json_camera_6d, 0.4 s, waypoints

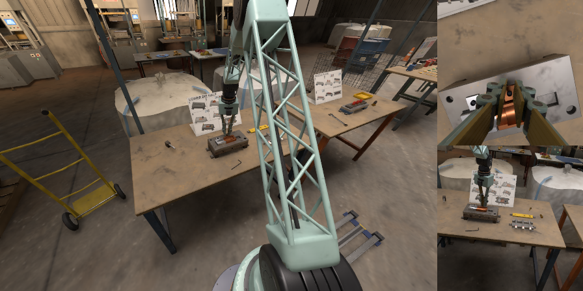R 59 -94 1099, 0 75 67, 100 -1 2, 14. Base. Camera 775, 0 -75 -67
{"arm": {"position": [0.059, -0.094, 1.099], "rotation": [-0.023, -0.665, 0.747, 1.000, -0.013, 0.019], "gripper": 0.014}, "base": [0.000, 0.000, 0.000]}

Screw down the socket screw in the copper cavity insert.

{"arm": {"position": [0.052, -0.093, 1.096], "rotation": [-0.651, -0.505, 0.567, 0.759, -0.432, 0.487], "gripper": 0.014}, "base": [0.000, 0.000, 0.000]}
